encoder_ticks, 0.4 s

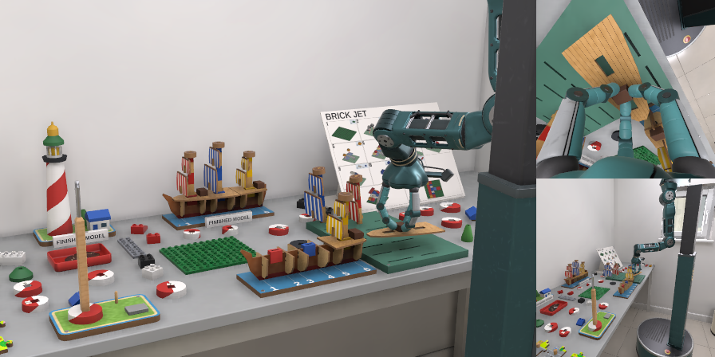R joints -31 -13 98 -41 -84 -88, 305 51 839, 1 0 -100, -55 83 -1, 18, tips 0 -19 151, 12 7 150, -16 9 151. Torso joints 836. Base. Camera -1066 794 1342, 92 -29 -25, -29 -96 1
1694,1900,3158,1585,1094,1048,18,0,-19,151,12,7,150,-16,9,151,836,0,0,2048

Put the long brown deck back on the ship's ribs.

1620,2008,3210,1574,958,977,3,-1,-2,142,-3,-2,141,4,-6,137,836,0,0,2048
